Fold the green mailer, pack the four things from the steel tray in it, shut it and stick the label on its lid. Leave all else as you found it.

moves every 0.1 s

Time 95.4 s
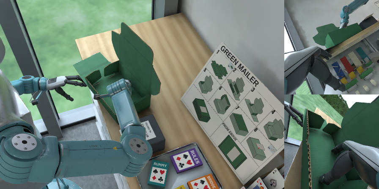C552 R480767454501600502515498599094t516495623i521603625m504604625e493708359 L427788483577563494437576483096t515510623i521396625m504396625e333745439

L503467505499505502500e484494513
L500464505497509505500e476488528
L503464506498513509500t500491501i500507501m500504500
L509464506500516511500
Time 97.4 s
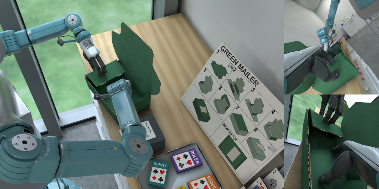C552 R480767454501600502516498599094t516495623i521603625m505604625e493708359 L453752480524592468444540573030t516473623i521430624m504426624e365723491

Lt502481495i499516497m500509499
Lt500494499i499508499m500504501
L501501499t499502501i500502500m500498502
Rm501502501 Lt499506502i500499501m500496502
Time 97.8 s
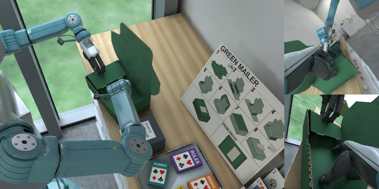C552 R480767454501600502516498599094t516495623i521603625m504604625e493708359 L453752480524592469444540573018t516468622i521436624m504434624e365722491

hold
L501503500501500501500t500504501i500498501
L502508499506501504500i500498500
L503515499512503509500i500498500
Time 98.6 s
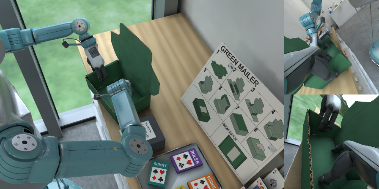C552 R480767454501600502516498599094t516495623i521603625m504604625e493708359 L454761480506599492442510581030t515475625i521430626m504431625e371720492

Li500502500
hold
hold
R499510498m500502500 Li500502500
Lm500502499
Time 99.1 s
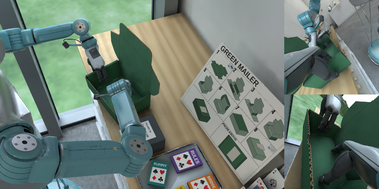C552 R480767454501600502516498599094t516495623i521603625m504604625e493708359 L454761480505600493442509581029t515475625i521431626m504431626e371720492

Li501502499
hold
Rt502500500
Rm501502501
hold
Li499502500
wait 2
Lm501501500
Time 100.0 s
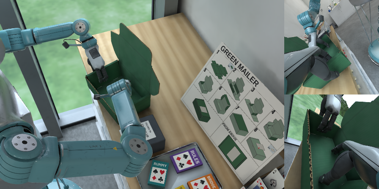C552 R480767454501600502515498599094t516495623i521603625m504604625e493708359 L454761480505600493442509581029t515475625i521432625m504432625e371720492

Rt502500500
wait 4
Lm499502500
Rt503500500
Rm500503500
hold
hold
hold
Lm500501499
hold
hold
hold
L500502502502500501500t500497500m501500500
L499504504503500502500t500494500i500501500
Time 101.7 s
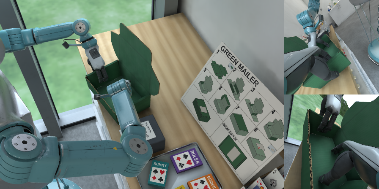C552 R480767454501600502515498599094t516495623i521603625m504604625e493708359 L454762480505600495442507581027t515474625i521432625m504432625e371720492

L497504504502500502500
L497503503t500494500i500501500
L497503502t500495500i500501500m499500500
Lt500495500
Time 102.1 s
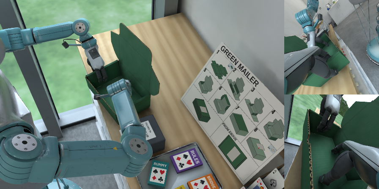C552 R480767454501600502515498599094t516495623i521603625m504604625e493708359 L453762481504600496442506581022t515467625i521430626m504430625e371719492

Rm500502501 L499501502t500495500
L499498502t500495500m500501500
L499497502t500495500
L499496501t500494498i500507498m501503499
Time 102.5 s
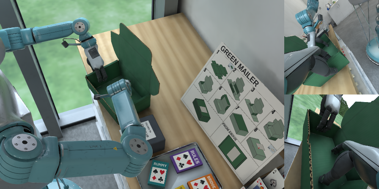C552 R480767454501600502515498599094t516494623i521603625m504604625e493708359 L452761481503600496442505581020t515463625i521429626m504429626e371719492

L500496501t502483493i500516496m501508498
Lt504472486i499523492m501512495
Lt504469484i499524491m500512495
Li499523492m500512496
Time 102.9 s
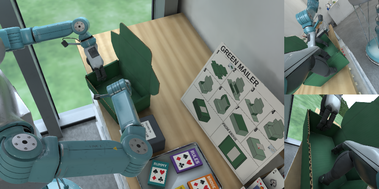C552 R480767454501600502515498599094t516494623i521603625m504604625e493708359 L452761482503600496442505581011t515460623i521435624m504434624e370719493

Lm500509497
Li500517494
hold
Rm501503500 Lm500504499
hold
Lm500505498
L502496498
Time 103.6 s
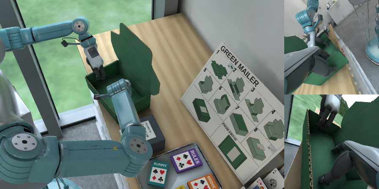C552 R480767454501600502515498599094t517494623i521603625m504604625e493708359 L452761482503600496442505581004t516457622i522439624m504438623e370719493

hold
L503495499
Rm500503501
hold
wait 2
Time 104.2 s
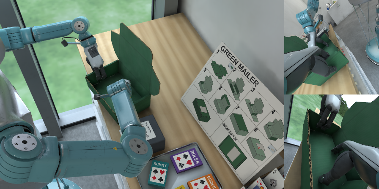C552 R480767454501600503515497599094t517494623i521603625m504604625e493708359 L452761482503600496442505581004t516457622i522439624m504438623e370719493

Rm499503500
R499510497t501502502i500499500m499502500
R500497498497498501500t499505502i500494500m500496500 L502497498
R501476500497495501500i500494500m500494500
R499459510499488500500t499508500i500490500m501488500 L501500499t503475487m500506497
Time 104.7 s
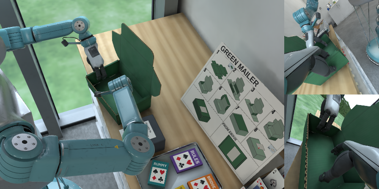C552 R481761455500600501510499599085t516499625i521597625m504600625e494705359 L453760481503600496442505581004t516456622i522438624m504437623e371719493

R496456522501479499500t499511500i500488500m500488500
R493461530502473499500t499510500i500488500m500488500 L500502500
R492465534502472498500t499511500i500488500m500488500 L500502500
R487473537503474498500t500510500i500488500m500488500 L500502500
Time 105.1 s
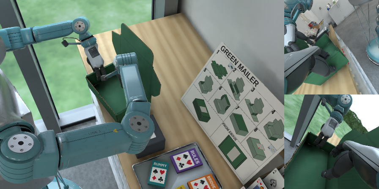C552 R478745467502600503472497596058t515511625i521582625m504585625e494695370 L452761481503600496442505581004t516456622i522438624m504437623e371719493

R481485540503478499500t500504500i500492500m500492500 L500502500
R476495543504481499500t500502500i500495500m500495500 L500502500t503476488m500507497
R472502545504482498500t500502500i500495500m500495500e463497548 L500502500
R478504534503487499500t500503500i500495500m500495500e468495538
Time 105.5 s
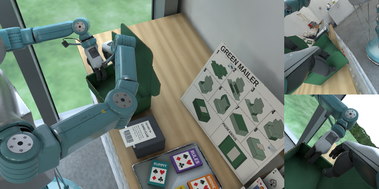C552 R467743486501600509447494584046t515515625i521574625m504577625e482693389 L453761481503600496442505581004t516456622i522438624m504437623e371719492

R490502516t500504500i500495500m500495500e484496517 L500501500
Rt500504500i500495500m500495500
Rt500505500i500495500m500495500
R501501500t500505500i500495500m500495500
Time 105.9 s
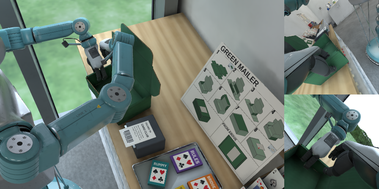C552 R466743488501600509445493583036t515519625i521569625m504572625e478692394 L453761481503600496442505581004t516456622i522438624m504437623e371719492

Rt500506500i500495500m500495500 Lm501508497
Rt500506500i500495500m500495500
Rt500506500i500495500m500495500
Rt500506500i500495500m500495500
